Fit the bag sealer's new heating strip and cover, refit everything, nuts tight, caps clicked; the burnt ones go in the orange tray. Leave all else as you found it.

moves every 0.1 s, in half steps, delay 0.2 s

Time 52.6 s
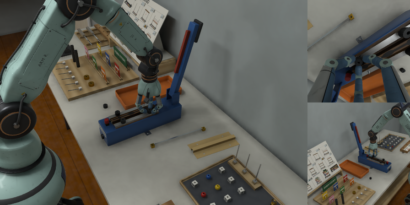C539 R495691476500600500420500561021t500482646i516510646m484509646e445565441

R500498500499606502500i502501501
R500500500499616502500t500498500m499501501
R500500500500618500500i502501501
R500500500500620500500t500499500
R500500500500618500500m499500500
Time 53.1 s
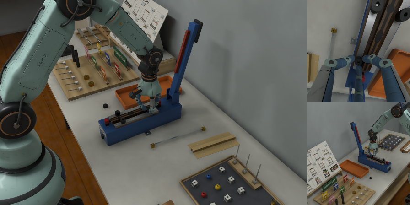C539 R495690476500600500495500600024t500480646i517510646m483510646e445564441

R500500500500618500500
R500500500500616500500
R500500500500618500500
R500500500500618500500
R500500500500620500500
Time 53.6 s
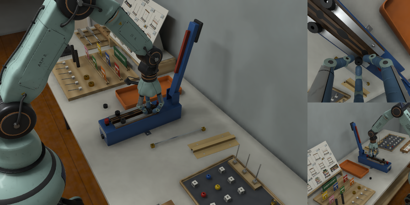C539 R495690476500600500587500550026t500479647i518510647m482510647e445564441

R500500500500618500500
R500500500500618500500
R500500500502618501500
R500500500502618501500
R500500500500618500500
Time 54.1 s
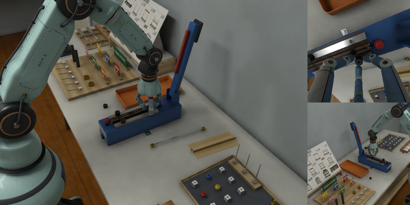C539 R495690476500600500583500444026t500479647i518510647m482510647e445564441

R500500500499618502500
R500500500499618502500
R500500500500620500500
R500500500500614500500t500505500i496497500m505498500
R500502500500592500500
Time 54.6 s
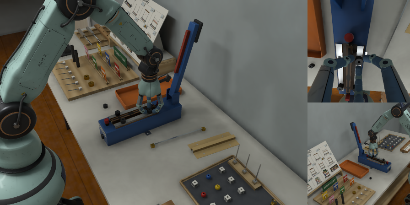C539 R495690476499600500488500401026t500479647i518510647m482510647e445565441

R500504500500564500500t500505500i496497500m505497500
R500504500500514500500
R500502500500462500500t500504498i494497497m505497497
R500502500498420499500t500507496i489495494m509495494
R500502500498394499500t500508496i488493494m511495494
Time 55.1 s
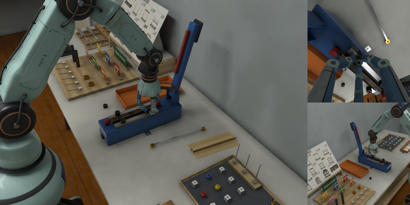C539 R495691476500600501441500420017t500484647i515508647m486508647e445565441

R500500500500384500500t500508496i489493494m511495494
R498500499500382500500t500509496i488492493m513494493
R498500499500380500500t500510495i486491492m514493492
R500498500500382500500t500511495m515493492
R500500500500384500500i485491491
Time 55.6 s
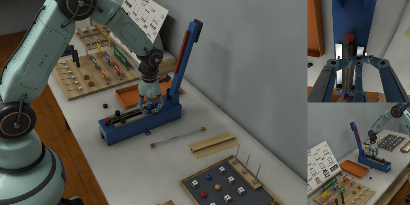C539 R495691476500600500536500407014t500485646i513507646m487507646e445565441

R500500500500382500500
R500498500500380500500
R500498500500382500500
R500500500500382500500
R500500500500382500500
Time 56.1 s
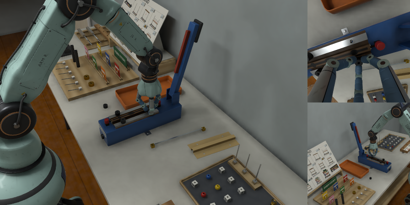C539 R495691476500600500599500490014t500485646i513507646m487507646e445565441

R500498500500382500500
R500498500500382500500
R500500500500380500500
R500500500500380500500
R500498500500382500500
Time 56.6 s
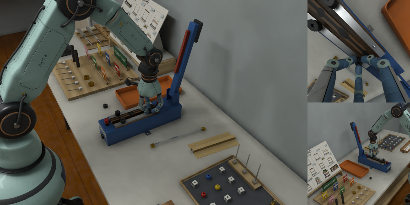C539 R495691476500600500554500584014t500485646i513507646m487507646e445565441

R500498500500382500500
R500500500500382500500
R500500500500386500500t500508496i489494494m511495494
R499498502500404500500t500503499i496498498m504498498
R499498502500436500500t500499500i501500500m499501500
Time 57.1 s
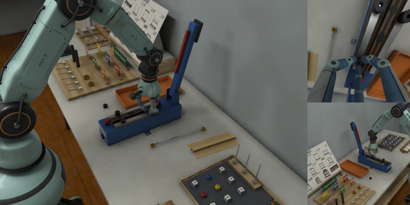C539 R495691476500600500450500586014t500485646i513507646m487507646e445565441

R500498500500488500500t500497500i503501500m497502500
R500496500500538500500t500497500i503501500
R500496500500580500500i502501500
R500498500500606500500m499501500
R500500500500616500500t500498500i501501500m499501500
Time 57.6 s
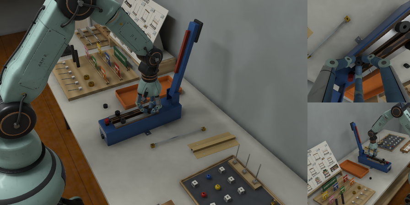C539 R495690476500600500436500577020t500482646i516508646m484509646e445564441

R500502500500620500500i501502500
R500500500500618500500m499501500
R500500500500618500500m499501501
R500500500500618500500
R500500500500618500500i501500500
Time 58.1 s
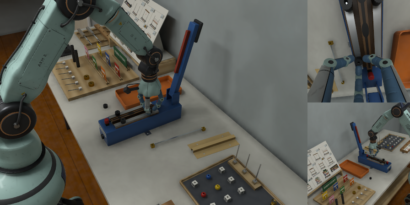C539 R495690476500600500538500592024t500480646i517510646m483510646e445564441

R500500500500618500500
R500500500500620500500
R500500500502618501500
R500500500502618501500
R500500500500618500500
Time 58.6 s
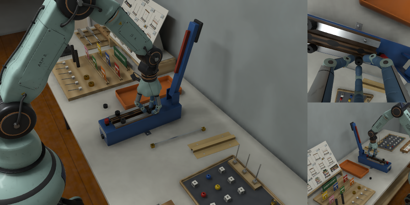C539 R495690476500600500600500508026t500480646i518510646m482511647e445564441

R500500500499618502500
R500500500499618502500
R500500500500620500500
R500500500500618500500
R500500500500620500500
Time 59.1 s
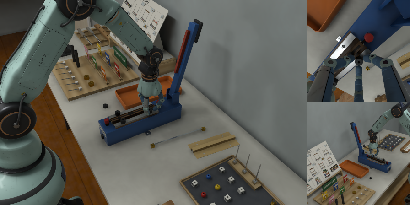C539 R495690476499600500552500415026t500480646i518510646m482511647e445565441

R500500500500618500500
R500500500500614500500t500504500i496498500m505497500
R500502500499592502500
R500504500499568502500t500504501
R500504500500538500500t500504500i496498500m504498499
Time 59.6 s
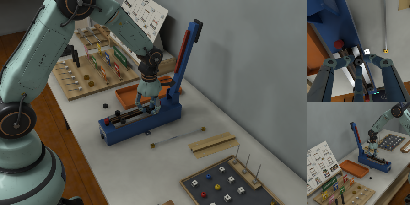C539 R495690476500600500450500413022t500481646i517510646m484510647e445565441

Rt500501500i499500500m501499499
Rt500504497i494496497m507495496
Rt500509495i488493493m513492493
R500500500498496499500t500512493i484491490m516490490
R500498500498478499500t500512494i485492491m515491491
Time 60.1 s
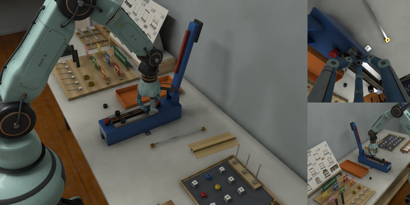C539 R495691476500600500431500428016t500484646i514508646m487508646e445565441

R500498500500452500500
R500498500500422500500t500511495
R500498500500400500500
R500498500500390500500
R500498500500388500500
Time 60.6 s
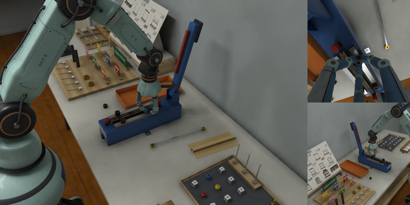C539 R495691476500600500469500405014t500485646i513507645m488507646e445565441

R499498502500388500500
R499498502502386501500
R500498500502388501500
R500498500501386498500
R499498502501386498500
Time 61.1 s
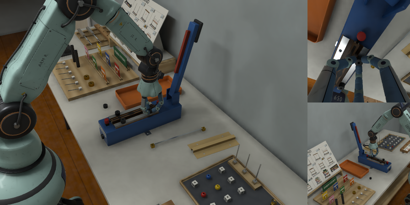C539 R495691476499600500566500425014t500485646i513508645m488507646e446565441

R499498502500386500500
R500498500500388500500
R500498500500388500500
R500498500500388500500
R500500500500386500500
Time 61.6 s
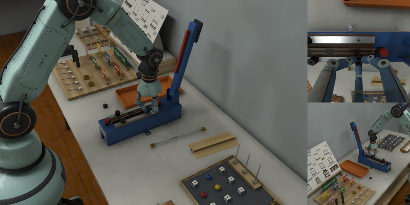C539 R495691476500600500598500520014t500485646i513508645m487507646e445565441

R500500500500386500500
R500498500500388500500
R500498500500388500500
R500498500500388500500
R500498500500388500500
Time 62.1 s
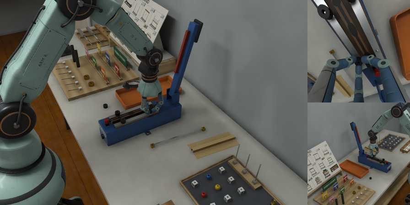C539 R495691476500600500531500595014t500485646i513508645m488507646e445565441

R500500500500388500500
R500500500500388500500
R500498500500386500500
R500498500500386500500
R500498500500386500500
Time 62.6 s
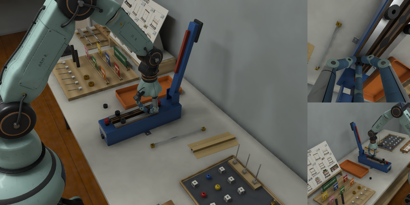C539 R495691476500600500433500574014t500485646i513508645m488507646e445565441

R500498500500388500500
R500498500500392500500
R500498500501410498500
R500496500502436501500
R500496500500466500500
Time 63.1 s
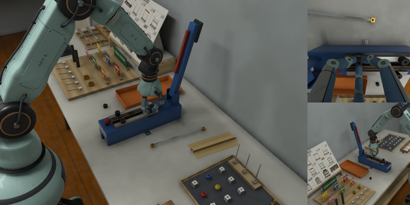C539 R495690476500600499402500482014t500485646i513507645m488507646e445565441

hold
R498500499500498500500
hold
R500500500
R500498500
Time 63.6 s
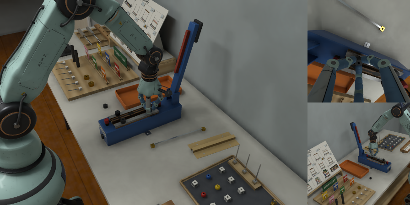C539 R495690476500600500408500460014t500485646i513507645m488507646e445564441

R500490500
R501478498500504500500
R505472489500514500500
R508472474500530500500
R520478450500558500500
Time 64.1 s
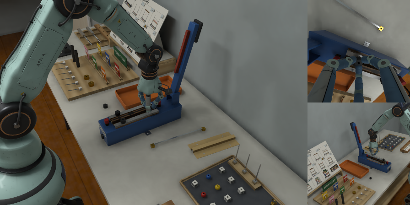C539 R495686475500600500407500464014t500485646i513507645m488507646e443563439

R527486429500584500500
R529494423500598500500
R528498424499604502500
R527502429499606502500
R526508430500606500500
